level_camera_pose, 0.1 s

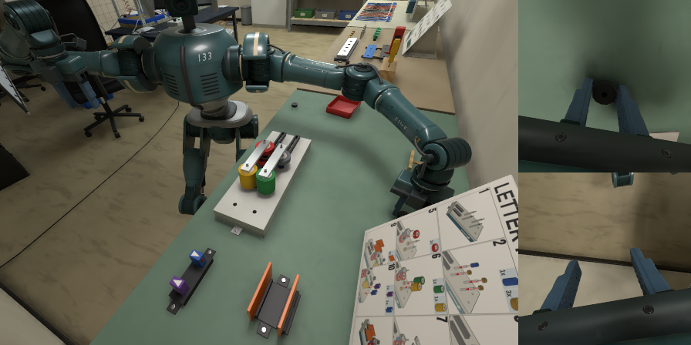R -516 300 610, 1 100 0, 100 -1 -9, 62. L 360 526 360, 0 100 1, 75 0 -66, 30. Base. Camera 542, -3 70 71, 100 5 0
R371575403501600500600499491062 L590631340500600501575500434030 B500500500

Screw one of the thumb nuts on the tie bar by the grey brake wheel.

L590631340500600501575500434000
